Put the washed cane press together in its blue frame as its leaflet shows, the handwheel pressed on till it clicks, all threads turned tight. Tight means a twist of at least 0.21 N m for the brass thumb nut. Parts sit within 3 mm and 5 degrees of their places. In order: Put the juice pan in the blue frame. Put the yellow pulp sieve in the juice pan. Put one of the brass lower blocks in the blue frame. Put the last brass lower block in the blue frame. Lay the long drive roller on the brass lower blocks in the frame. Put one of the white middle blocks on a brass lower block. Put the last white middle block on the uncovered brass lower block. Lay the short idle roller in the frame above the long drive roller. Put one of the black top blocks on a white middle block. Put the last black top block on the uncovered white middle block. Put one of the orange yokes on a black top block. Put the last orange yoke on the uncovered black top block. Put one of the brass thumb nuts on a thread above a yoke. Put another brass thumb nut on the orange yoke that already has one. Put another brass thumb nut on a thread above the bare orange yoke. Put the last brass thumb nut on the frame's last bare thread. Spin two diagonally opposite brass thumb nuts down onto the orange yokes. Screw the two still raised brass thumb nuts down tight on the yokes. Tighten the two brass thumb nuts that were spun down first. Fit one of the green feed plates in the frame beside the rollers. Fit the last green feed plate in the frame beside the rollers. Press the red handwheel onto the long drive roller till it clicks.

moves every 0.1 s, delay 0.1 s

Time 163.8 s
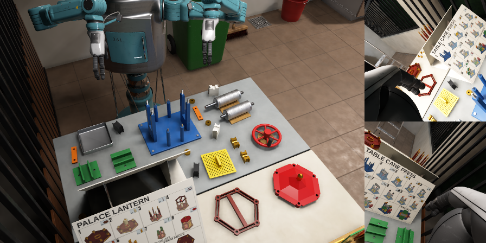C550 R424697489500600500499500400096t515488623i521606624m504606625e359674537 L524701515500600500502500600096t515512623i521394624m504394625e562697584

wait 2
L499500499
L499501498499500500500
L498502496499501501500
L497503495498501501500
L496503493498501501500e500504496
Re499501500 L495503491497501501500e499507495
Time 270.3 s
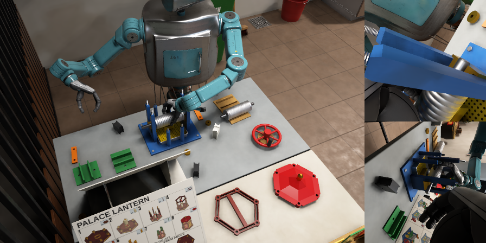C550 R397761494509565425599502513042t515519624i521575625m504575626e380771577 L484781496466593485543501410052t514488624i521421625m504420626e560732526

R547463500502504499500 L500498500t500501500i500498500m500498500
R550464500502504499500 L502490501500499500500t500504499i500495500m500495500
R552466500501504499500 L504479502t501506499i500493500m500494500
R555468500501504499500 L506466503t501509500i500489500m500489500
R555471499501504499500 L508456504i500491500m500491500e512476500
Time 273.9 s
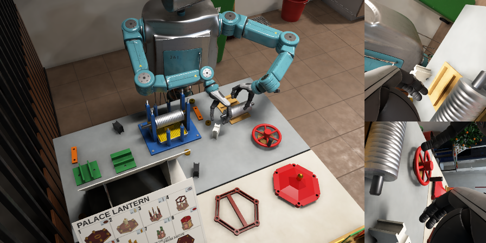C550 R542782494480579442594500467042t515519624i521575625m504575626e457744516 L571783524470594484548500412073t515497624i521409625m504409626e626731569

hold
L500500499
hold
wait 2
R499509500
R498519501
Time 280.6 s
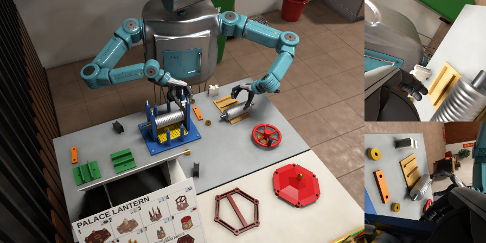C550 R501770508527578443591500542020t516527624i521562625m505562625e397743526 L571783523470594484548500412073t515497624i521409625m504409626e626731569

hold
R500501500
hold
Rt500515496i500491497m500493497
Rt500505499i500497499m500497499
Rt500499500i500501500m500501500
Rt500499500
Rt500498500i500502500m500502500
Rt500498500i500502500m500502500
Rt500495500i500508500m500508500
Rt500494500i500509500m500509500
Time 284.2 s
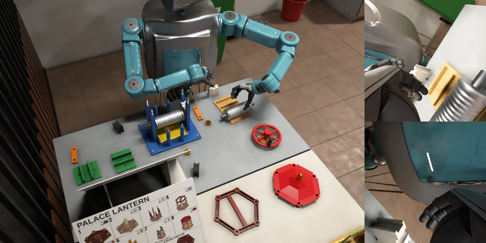C550 R537782560561579508487500599042t515518624i521575625m504575626e446753517 L571783523470594484548500412073t515497624i521409625m504409626e626731569

R500501500
R499509500
R498519499
R498525499
R499525500
R500521500
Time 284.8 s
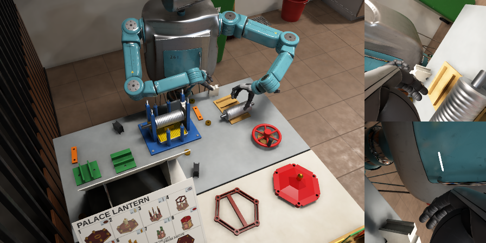C550 R536789559561579508487500599042t515518624i521575625m504575626e445756519 L571783523470594484548500412073t515497624i521409625m504409626e626731569

R500516500t500503500i500497500m500496500
R500509500t500505500i500495500m500494500
Ri500495500
Rt500504500i500495500m500494500
Rt500504500i500495500m500494500
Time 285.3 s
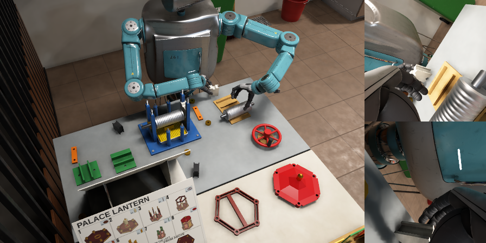C550 R536796559561579508487500599034t515522624i521571626m504570626e444760521 L571783523470594484548500412073t515497624i521409625m504409626e626731569

Ri500495500m500494500
Rt500504500i500494500m500494499
Rt500504500i500494500m500494499
Rt500499500i500494500m500499500
Rt500501500i500499500m500499500
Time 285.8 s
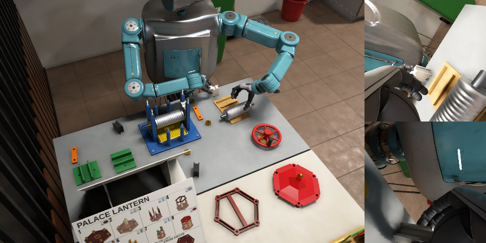C550 R536796559561579508487500599023t515526624i521564626m504563626e444760521 L571783523470594484548500412073t515497624i521409625m504409626e626731569

Rt501509498i499495498m501497499
Rt502518495i499492496m501495497
Rt502523493i499488495m501493497
Rm500493497
Ri499487496m500492497
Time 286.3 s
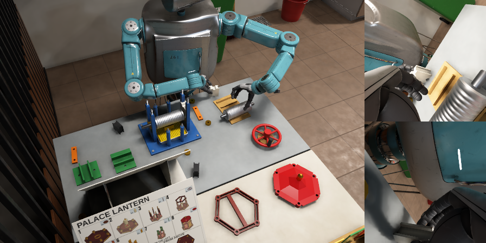C550 R536796559561579508487500599020t516528624i521562625m504563625e444760521 L571783523470594484548500412073t515497624i521409625m504409626e626731569

hold
hold
R500491500
R500480500500500499500
R502468498498502495500e497485491
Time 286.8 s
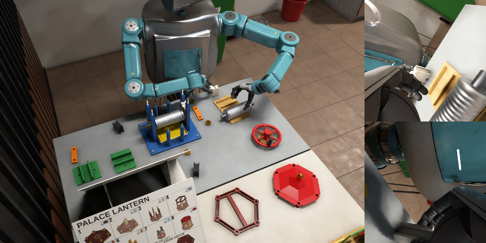C550 R536795559561579508487500599020t515528624i520562625m504562625e444760521 L571783523470594484548500412073t515497624i521409625m504409626e626731569

R502460494495505491500
R498453488494508487500
R492449483494510484500
R484449478496511483500
R478452475497511484500
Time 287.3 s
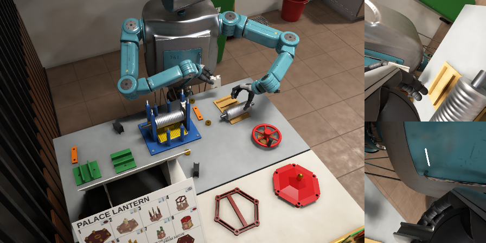C550 R535769553576565493501510599020t515528624i520562625m504562625e432750516 L571783523470594484548500412073t515497624i521409625m504409626e626731569

R472457472499512485500
R469460470501512486500e448493511
R465464468503513489500
R463467467504515491500
R461470467506517493500
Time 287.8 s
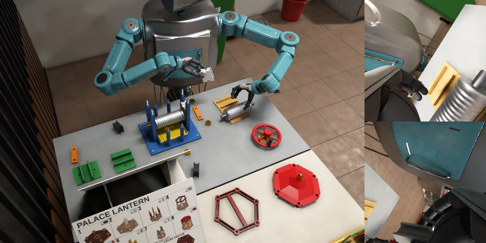C550 R521749538585546476524507597020t516528624i520562625m504562625e411747520 L571783523470594484548500412073t515497624i521409625m504409626e626731569

R460472466508518495500
R459475466509519498500
R458477466511521500500
R457479466512524503500t500520494i500487496e465474526
R457481465512525505500e470471524
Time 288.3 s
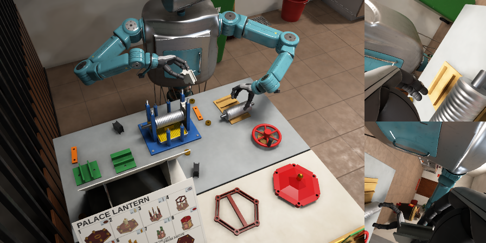C550 R499734520576546454555491583020t516528624i520562625m504562625e388741533 L571783523470594484548500412073t515497624i521409625m504409626e626731569

R457484465512525508500e479473519
R457488466511523510500e485478515
R457493466509518512500e491482509
R459499467508512513500
R466507472508509513500
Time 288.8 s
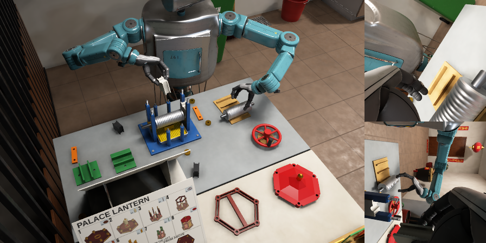C550 R475728501544567440585489551020t515527624i521562625m504563625e377728542 L571783524470594484548500412073t515497624i521409625m504409626e626731569

R474513479506507511500
R484516488504505508500
R492517494503503505500
R498511498501502503500
R500504500
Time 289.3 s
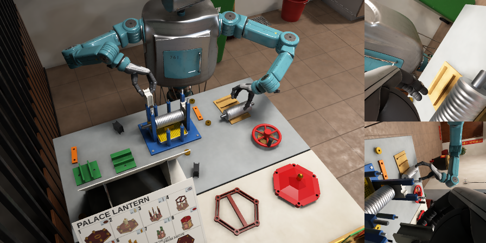C550 R462734491525579444592499540020t515528624i521562625m504563625e377727542 L571783523470594484548500412073t515497624i521409625m504409626e626731569

hold
hold
R501504502500500499500
R501508503
R501510503500500499500
